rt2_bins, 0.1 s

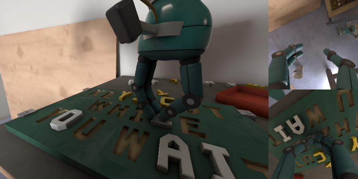R 325 35 41, 0 0 -100, 42 91 0, 3, tips 0 -9 143, 12 12 146, -12 10 145. L 251 637 152, 0 0 -100, -43 -90 0, 56, tips 0 37 145, 12 -35 147, -12 -36 146. Base. Camera 183 32 131, 88 32 -34, 34 -94 0

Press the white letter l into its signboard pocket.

0 128 128 129 128 128 128 240 128 128 128 128 128 128 128 129 128 128 128 128 128 128 128 142 128 128 128 128 128 128 128 128 128 128 128 128
